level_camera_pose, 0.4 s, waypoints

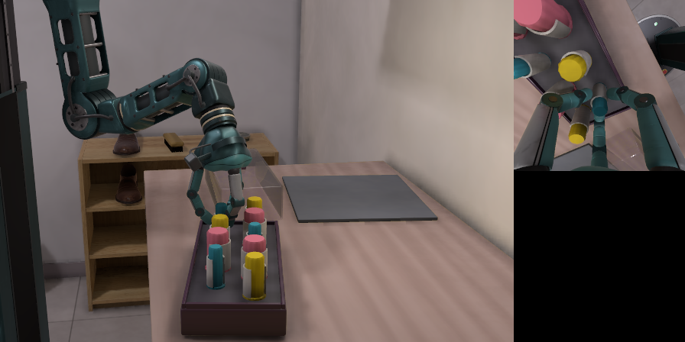R -58 411 1085, -1 100 -1, -52 0 85, 25, tips 0 -21 152, 19 11 153, -17 10 152. Base. Camera 1279, 0 29 96, 100 -1 0
R486603521499600499448500585025t500500500i500500500m500500500 B500500500

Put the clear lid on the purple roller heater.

R486590526498600499447500585040t500492500i505503500m492504500
